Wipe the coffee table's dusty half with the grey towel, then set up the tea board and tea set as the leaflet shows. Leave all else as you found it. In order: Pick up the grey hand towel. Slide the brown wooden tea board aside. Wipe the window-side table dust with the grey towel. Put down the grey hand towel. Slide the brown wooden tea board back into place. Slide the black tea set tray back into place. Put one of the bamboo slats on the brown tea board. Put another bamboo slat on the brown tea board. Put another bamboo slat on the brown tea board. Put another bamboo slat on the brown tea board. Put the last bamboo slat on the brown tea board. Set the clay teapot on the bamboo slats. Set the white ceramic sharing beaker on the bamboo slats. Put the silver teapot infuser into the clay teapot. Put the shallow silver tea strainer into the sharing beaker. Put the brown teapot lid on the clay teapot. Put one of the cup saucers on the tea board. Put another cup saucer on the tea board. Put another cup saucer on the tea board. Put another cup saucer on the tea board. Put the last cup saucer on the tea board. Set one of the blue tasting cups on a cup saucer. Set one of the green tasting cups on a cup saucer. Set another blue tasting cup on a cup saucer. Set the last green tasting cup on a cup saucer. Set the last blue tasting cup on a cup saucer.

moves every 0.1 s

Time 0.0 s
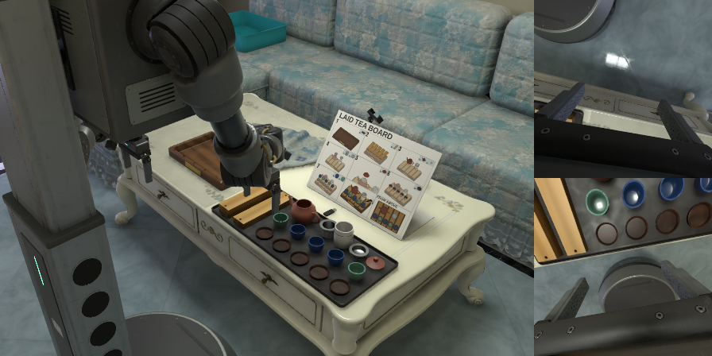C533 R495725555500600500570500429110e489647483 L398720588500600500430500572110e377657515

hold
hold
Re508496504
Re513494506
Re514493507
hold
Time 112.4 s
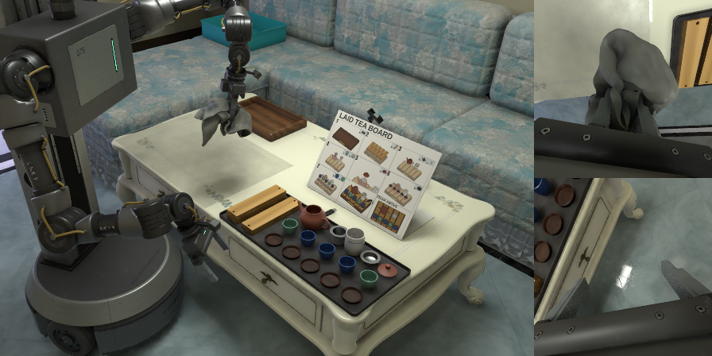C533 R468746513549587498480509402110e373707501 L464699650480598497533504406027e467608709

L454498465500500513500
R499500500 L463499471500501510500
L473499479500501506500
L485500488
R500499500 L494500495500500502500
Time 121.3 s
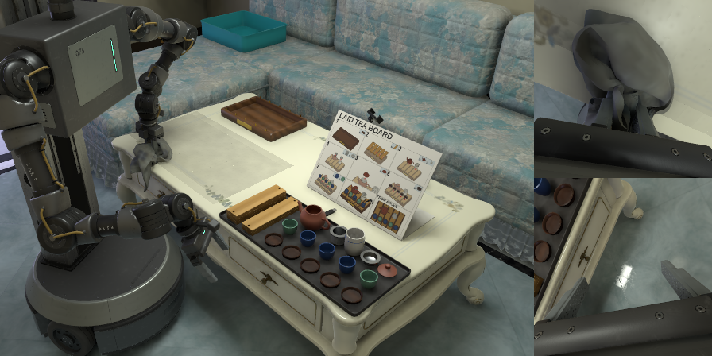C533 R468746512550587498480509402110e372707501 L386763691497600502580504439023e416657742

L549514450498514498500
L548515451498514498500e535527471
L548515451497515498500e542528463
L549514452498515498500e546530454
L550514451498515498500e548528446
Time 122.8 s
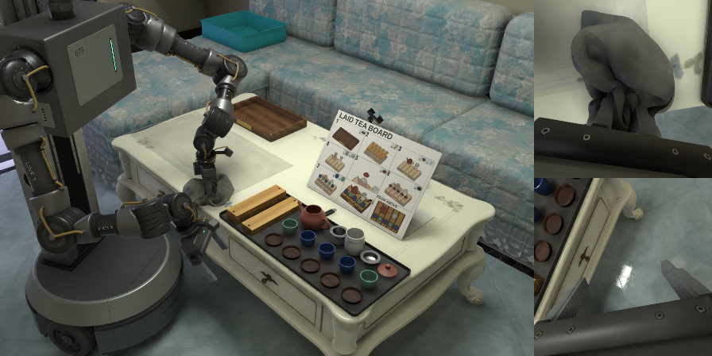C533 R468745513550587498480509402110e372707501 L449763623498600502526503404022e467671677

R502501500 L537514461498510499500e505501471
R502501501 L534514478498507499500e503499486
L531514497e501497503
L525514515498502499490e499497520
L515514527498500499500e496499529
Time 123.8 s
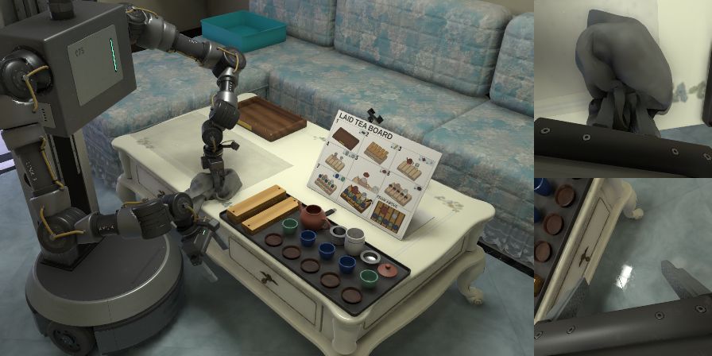C533 R468745513550587498480510402110e373707501 L451763637501600500532500405021e465668689

L454514551500488502500
L455515551500488502500
L454514552500487501500e467500550
L454514552500486501500e463497551
L455514552500486501500e459494551
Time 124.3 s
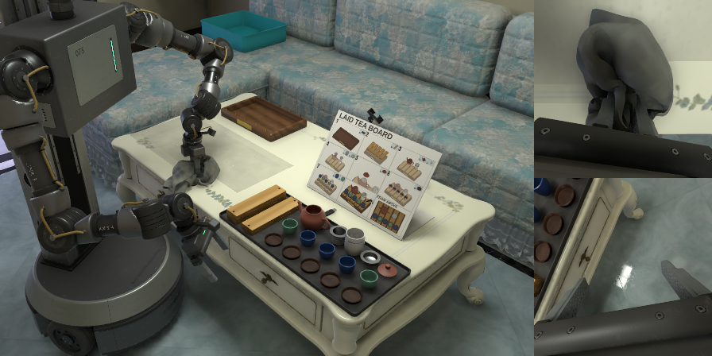C533 R468745513550587498480510402110e373707501 L430763660500600500550500413021e452667712

L455514551500486501500e456491550
L455515551500485501500e454487548
L455514551500484501500e454484544
L457514551500485501500e457481538
L457514551500485501500e461482531
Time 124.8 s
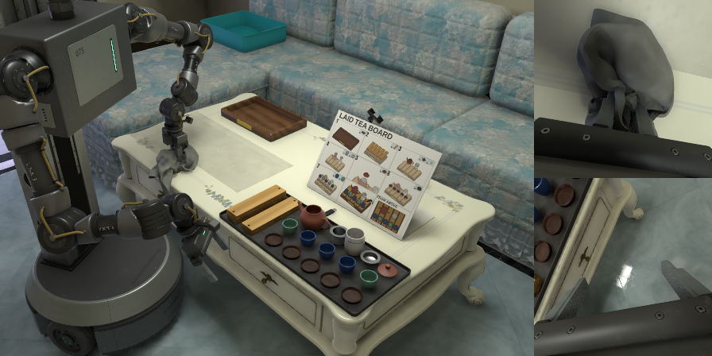C533 R468746513550587499480510402110e372707501 L409763682499600500568501427021e432658735

L458514552500485500500e464484525
L459514551500485499500e471489518
L460514552500485499500e476493512
L460514551500486499500e480498508
L459514551500486499500e482503505
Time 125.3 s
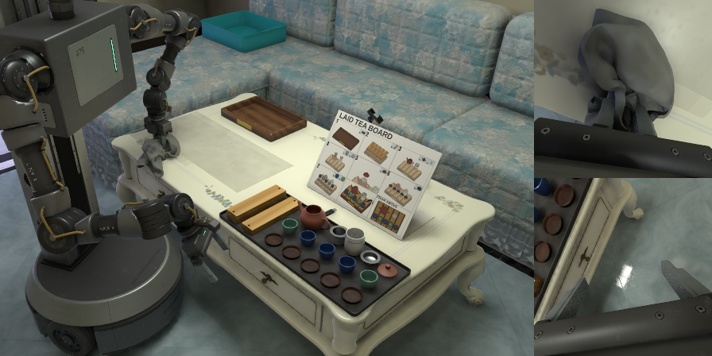C533 R468746513550587499480510402110e373706501 L389763705499600500583501444021e418648744

L458514551501486499500
L458514551501487499500
L459514550500487499500
L459514549500487499500
L460514548500488499500
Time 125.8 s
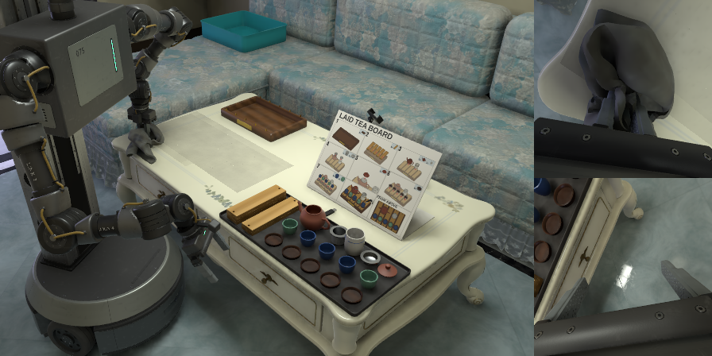C533 R468746512549587499480510402110e372706501 L368763729499600500592501462021e410649747

L463514545500489499500
L474514540500491499500
L489515533500493499500
R499499501 L509515528500496499500
L523515523500498499500
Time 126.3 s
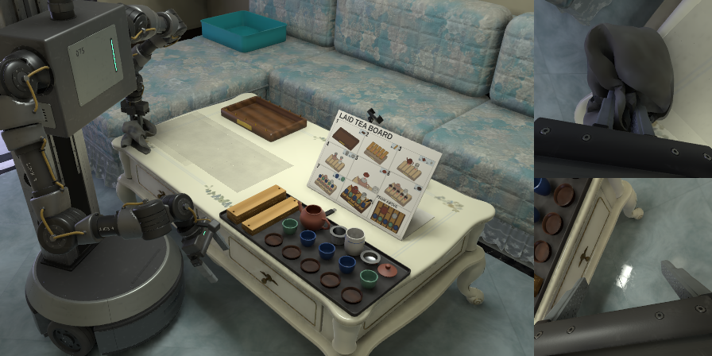C533 R468746512549587499480510402110e372706501 L359762746498600500595502470021e405651747

R500499501 L523515514
L515514506
L509514501500499497500
hold
hold
hold
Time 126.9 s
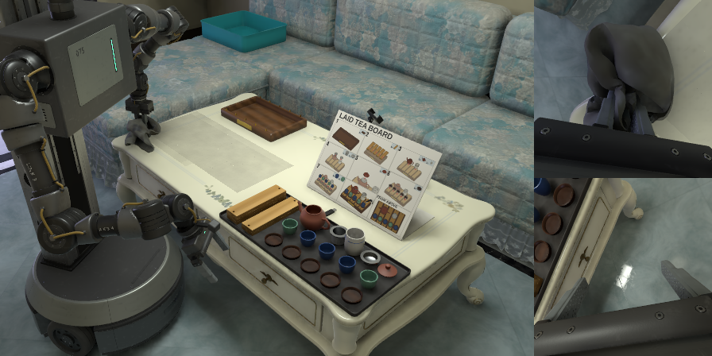C533 R468746512549587499480510402110e372706501 L362762748497600501595503470021e407648748

hold
hold
L520515489499501497500
L532515477499504497500
L543515463499506497500
L546515455498507498500
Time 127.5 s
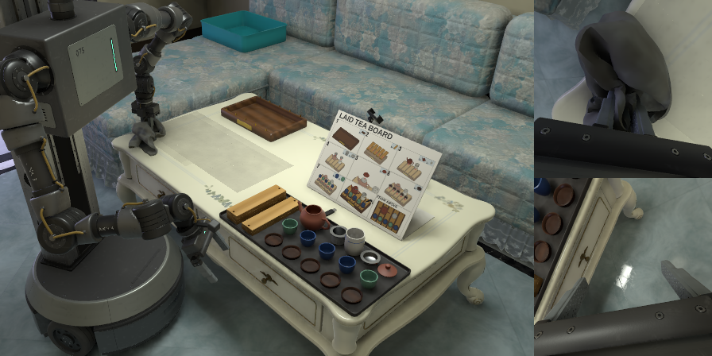C533 R468746512549587499480510402110e372706501 L372762740497600503593503463021e411644748

L548514451497509498500
L549515450497510498500
R501499502 L548515450497511498500
L548514450497512498500
R500499501 L549514449497513497500e516516491
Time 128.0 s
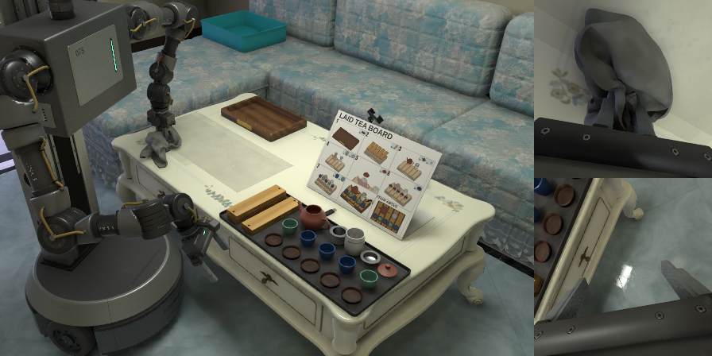C533 R468746513550587499480510402110e372706501 L392763717497600502585504447021e417640747

L549514450497513497500e516521489
L549514449497513498500
L547514450498513498500
R501500501 L548514450498514498500
L547514451498514498500
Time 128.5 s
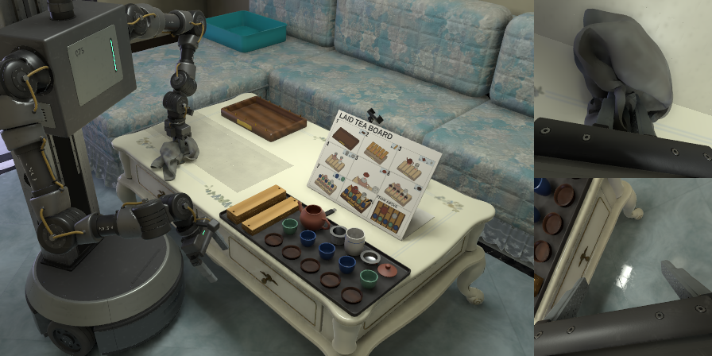C533 R468745512550587498480510402110e372707501 L413763695498600502572503430021e425648742

L547514451497514498500
L547514450497514499500
L547514451498514499500e535530465
L546514451498514499500e537527460
L545514450498514498500e535524458
